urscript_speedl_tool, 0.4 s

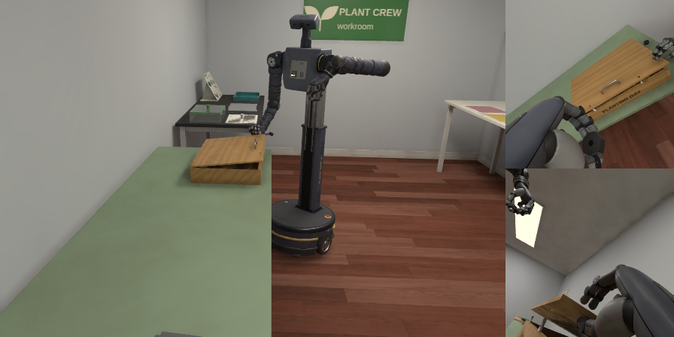R 40 652 2501, -1 20 -98, -13 -97 -20, 16, tips 15 31 125, 24 62 125, 6 62 125, -10 40 66, -21 39 59. L 350 366 2219, 0 100 0, 100 0 7, 26, tips 14 -26 124, 22 -66 125, 6 -66 125, -10 -43 56, -22 -42 51. Base. Camera 1588, 1 33 94, 100 -2 0

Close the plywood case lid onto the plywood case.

speedl(in_tool([-0.002, -0.010, -0.001, -0.01, -0.01, -0.03]), a=5) # right
rq_move(254) # right
set_thumb([-0.001, 0.001, -0.003]) # right
set_index([0.000, 0.000, 0.000]) # right
set_middle([0.000, 0.000, 0.000]) # right
set_ring([0.000, 0.000, 0.000]) # right
set_little([0.000, 0.000, 0.000]) # right
speedl(in_tool([0.000, 0.000, 0.000, 0.00, 0.00, 0.00]), a=5) # left
rq_move(227) # left
set_thumb([0.000, 0.000, 0.000]) # left
set_index([0.000, 0.000, 0.000]) # left
set_middle([0.000, 0.000, 0.000]) # left
set_ring([0.000, 0.000, 0.000]) # left
set_little([0.000, 0.000, 0.000]) # left
set_base([0.000, 0.000, 0.000])
